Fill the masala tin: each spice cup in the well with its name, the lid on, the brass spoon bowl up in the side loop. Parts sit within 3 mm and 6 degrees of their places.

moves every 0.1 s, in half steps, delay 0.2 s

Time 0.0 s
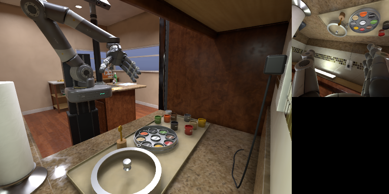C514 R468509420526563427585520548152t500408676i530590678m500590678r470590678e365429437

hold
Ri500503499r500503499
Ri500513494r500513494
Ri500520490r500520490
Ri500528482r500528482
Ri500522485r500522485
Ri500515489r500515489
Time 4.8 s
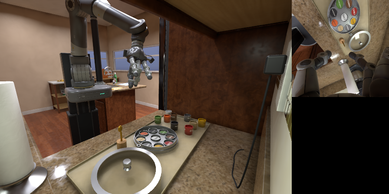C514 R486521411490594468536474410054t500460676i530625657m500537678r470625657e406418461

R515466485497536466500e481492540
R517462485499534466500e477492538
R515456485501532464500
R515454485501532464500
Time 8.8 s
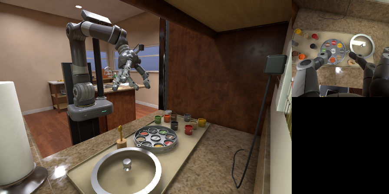C514 R496523398543582461438495421054t500460676i530625657m500537678r470625657e388447482

R500540500e500542500
R500542500e500542500
R500542500e500542500
R500540500e500542500
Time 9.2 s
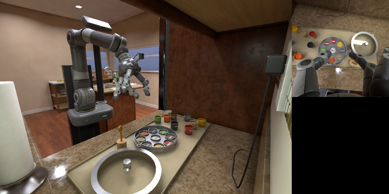C514 R496533398543582461438495421054t500460676i530625657m500537678r470625657e388456482

R500536500e500542500
R500530500e498542500
R500520500e498530500
hold
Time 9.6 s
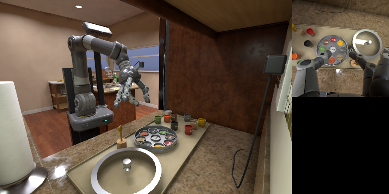C514 R496541398542582461438495421054t500460676i530625657m500537678r470625657e388465482

hold
hold
hold
hold
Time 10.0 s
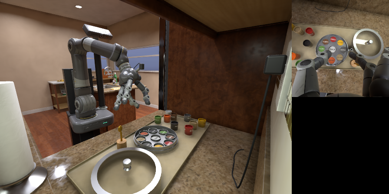C514 R496543398543582461438495421054t500460676i530625657m500537678r470625657e388469483

R511502517500498500500
R525502536500496500500
R539500555500492502500
R548500568500490504500
R555500576500488504500
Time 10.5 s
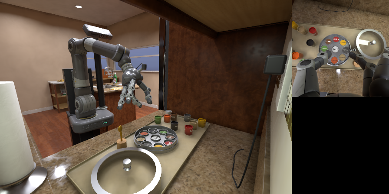C514 R500543403543582462440495420054t500460676i530625657m500537678r470625657e388469483

R559500581498484502500
R559502585498482502500
R559500585500482504500
R561500583500482504500
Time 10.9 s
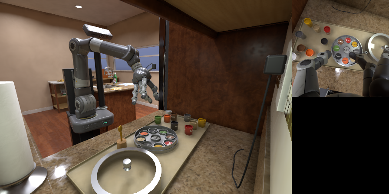C514 R512543420545583466449492414054t500460676i530625657m500537678r470625657e391469482

R561504583500482504500
R557516581498482502500
R553534576498482502500
R541560559500482502500
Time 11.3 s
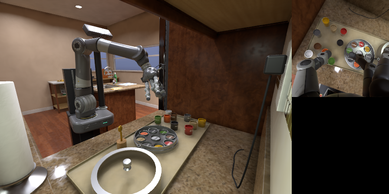C514 R525543439546584472461490408054t500460676i530625657m500537678r470625657e397469480

R529580540500484502500
R516588523500486502500
R507584511500488500500
R500564502500492500500
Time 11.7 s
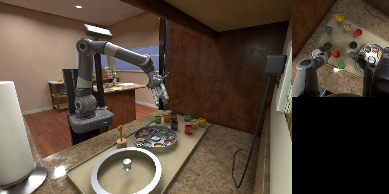C514 R534558451547585477473488404054t500460676i530625657m500537678r470625657e406470477

R498542498500496500500
R498524498
R498514500
R500506500
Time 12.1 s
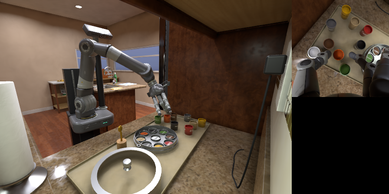C514 R534570451548585479478488403054t500460676i530625657m500537678r470625657e411472475

hold
hold
hold
R500516500
R500532500
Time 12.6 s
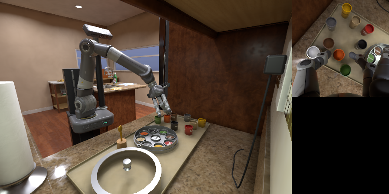C514 R534572452548585479478488403054t500460676i530625657m500537678r470625657e411472474

R500536500
R498530500t500503500m500497500
R498520500t500504499i500499501m500495499r500499501
R500514500t500504500i500499500m500497500r500499500
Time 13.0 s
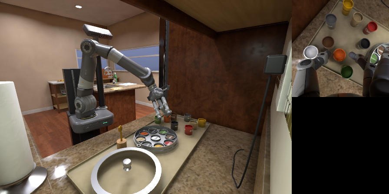C514 R534577452548585479478488403054t500460676i530625657m500537678r470625657e414472474

R500510500t500506500m500495500
R500508500i500501499m500496500r500501499
R498506500t500505500m500495500
Rt500500499m500495500
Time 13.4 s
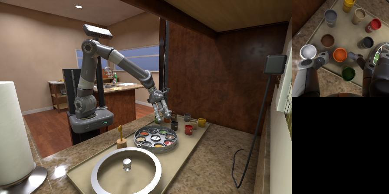C514 R534580452548585479478488403046t500464676i530621660m500534678r470621660e415473473

R500500498t500502499i500503497m500497499r500503497
R500494498t500506499i500499500m500493498r500499500
R500478500t500510498i500495504m500489497r500495504
R498460500t500510498i500493506m500488497r500493506
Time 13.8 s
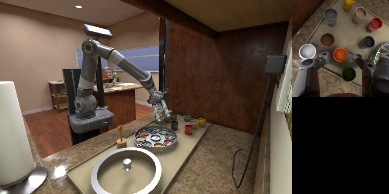C514 R534581452548585479478488403041t500466676i530623659m500530678r470623659e416473473

R491442493500504500500t500510498i500494505m500487497r500494505
R482432479500510500500i500495504r500495504
R465440461500514500500i500495503r500495503
R449456440500518500500m500486496
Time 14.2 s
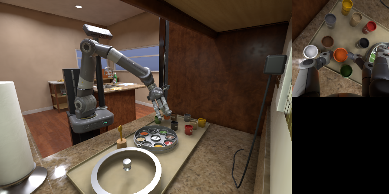C514 R533573451548585478477488403038t500468676i530614666m500530678r470614666e411472474

R440474431500522500500i500498501r500498501
R436490429500522502500i500495503r500495503
R436498427500522502500i500493504r500493504
R434500427498524500500
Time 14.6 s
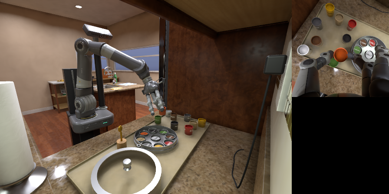C514 R523563439545585472464488407038t500468676i530608670m500530678r470608670e402470478

R434500427498522500500
R436502429500520502500i500496502r500496502
R444508434500518502500
R453512446498514500500
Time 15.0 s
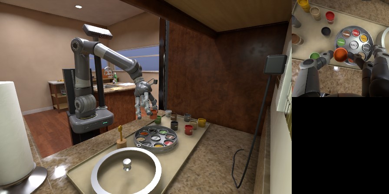C514 R508563423540585465449488415038t500468676i530602673m500530678r470602673e395469480

R467516463498510500500i500497501r500497501
R480516478
R491514491500502502500
R496510498i500497501r500497501
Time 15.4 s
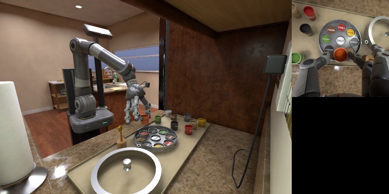C514 R498566411535585461440488421038t500468676i530599675m500530678r470599675e393469481

R500506500
R500502500
hold
hold
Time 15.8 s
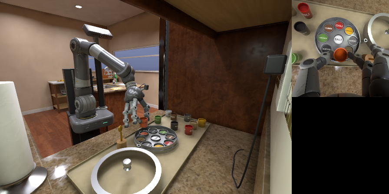C514 R497568410534585461440488421038t500468676i530595676m500530678r470595676e393469480

hold
R500518502
R502534502
R502538502
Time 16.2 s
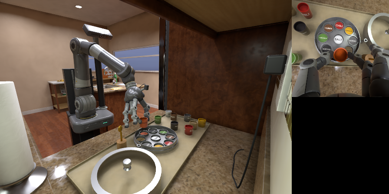C514 R497568410534585460440488421038t500468676i530595676m500530678r470595676e393469480

R500534502
R498524500
R500516500
R500514500
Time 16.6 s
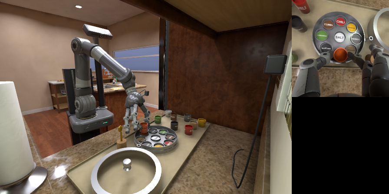C514 R497576410534585461440488421038t500468676i530595676m500530678r470595676e397469478

R500512500
R498510500
R498506500
R500502500
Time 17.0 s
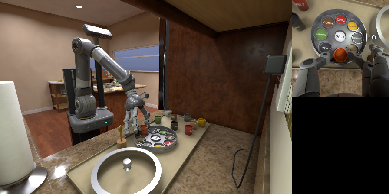C514 R497579410534585461440488421038t500468676i530595676m500530678r470595676e398470477

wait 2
R500500500t500507498m500490497
Rt500502499m500496499
Rt500499500m500501500
R500494500t500498500m500502500
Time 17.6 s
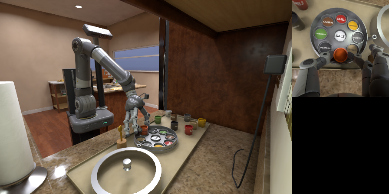C514 R497580410534585461440488421038t500468676i530595676m500530678r470595676e398470477

R500478500t500497500m500503500
R504460502t500496500m500504500
R523448508t500496500i500502499m500503500r500502499
R546446516t500496500i500515492m500503500r500515492
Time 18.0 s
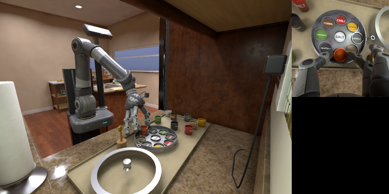C514 R497577410534585460440488421043t500466676i530595676m500533678r470595676e398469477

R568460522t500496500i500517491m500503500r500517491
R583476529500498500500i500517490r500517490
R585490527504486500500i500515489r500515489
R574496524508472499500i500513490r500513490
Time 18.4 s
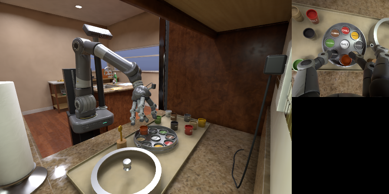C514 R508567414534585461440488421051t500462676i530608669m500536678r470608669e399470477

R562498517510466499500i500510492r500510492
R555500515510466501500
R553502516510466501500i500503498r500503498
R553504516510466501500
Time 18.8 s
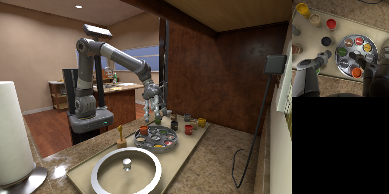C514 R524566419540588473457492410054t500460676i530623659m500537678r470623659e409471471

R551506514510470501500
R547510512508474501500
R535514509506480501500
R523516506504488500500
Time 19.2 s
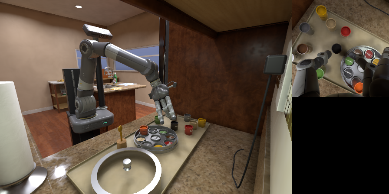C514 R536567423543590489479498402054t500460676i530625657m500537678r470625657e417475463

R510514503
R502510502
R500506500
hold
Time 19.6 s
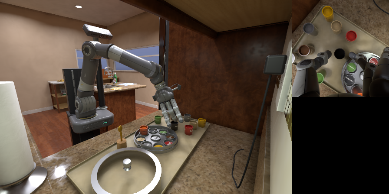C514 R541571425543590495487500401054t500460676i530625657m500537678r470625657e422477459

hold
R498498500
R498502500
R500516500
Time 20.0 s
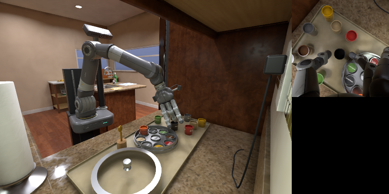C514 R541571425543590494487500401054t500460676i530625657m500537678r470625657e422477459

R500532500
R500536500
R500530500t500503500m500497500
R500522500t500503499i500499501m500495499r500499501
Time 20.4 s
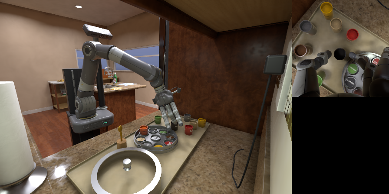C514 R541576425543590494487500401054t500460676i530625657m500537678r470625657e423478458

R500514500t500503500i500500499m500497500r500500499
R500508500t500510500m500490500
R500506500t500503500i500500499m500497500r500500499
R500504500t500502500m500498500
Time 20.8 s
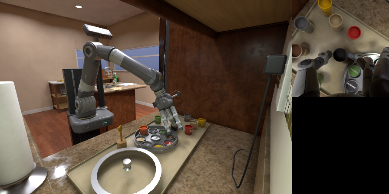C514 R541580425543590494487500401047t500463676i530623658m500534678r470623658e425479457

Rt500501500m500498500
Rt500505499i500503497m500493498r500503497
R498496500t500509498i500499500m500488497r500499500
R498480500t500509497i500496503m500487496r500496503
R498460500t500509498i500494504m500487497r500494504
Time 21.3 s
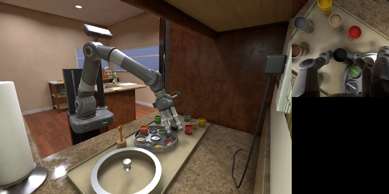C514 R541581425543590494487500401040t500467676i530619662m500530678r470619662e425479457

R490442497500498500500i500496503r500496503
R475434494500496500500i500498501r500498501
R451442486500494500500
R428458480500494502500i500501499r500501499
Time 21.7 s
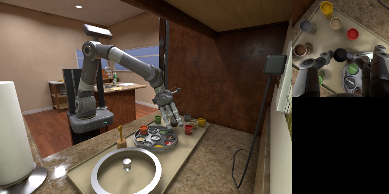C514 R540573425543590495487500401037t500468675i530608670m500529678r470608670e422477459

R414478475500492502500
R412494475500492500500
R420504479500494500500
R432510482500496502500
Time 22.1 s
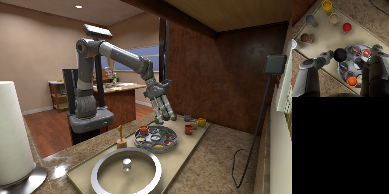C514 R525564421543590496492500400037t500468676i530604673m500529678r470604673e410473464

R453514486
R473516490502498502500
R488514497
R496510498
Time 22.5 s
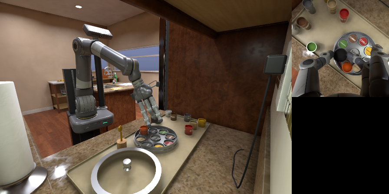C514 R511565417544590497495499400037t500468676i530603673m500529678r470604673e402471470

hold
R500502500
hold
hold
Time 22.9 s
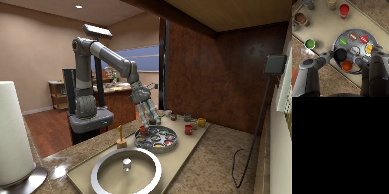C514 R509567416543590499496500400037t500468676i530603673m500529678r470604673e403471469

R500516500
R500534502
R500538502
R500530500
R500524500
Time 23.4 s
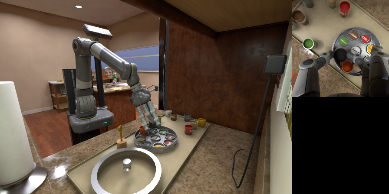C514 R509571416543590499496500400037t500468676i530603673m500529678r470604673e404471468

R500518500
R500514500
R498512500
R500508500
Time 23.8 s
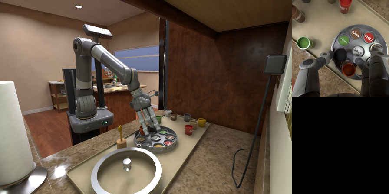C514 R509577416543590499496500400037t500468676i530603673m500529678r470603673e405471466

R500504500
R500502500
hold
hold
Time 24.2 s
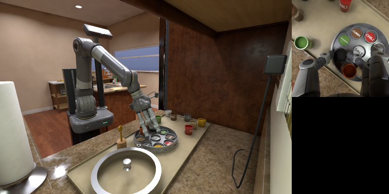C514 R509579416543590499496500400037t500468676i530603673m500529678r470603673e406472465

hold
R498500500t500504499i500502499m500493498r500502499
R500502500t500501500i500501500m500499500r500501500
R500500500t500498500m500502500
R500494500t500497500m500503500
R500478502t500496500i500499500m500504500r500499500
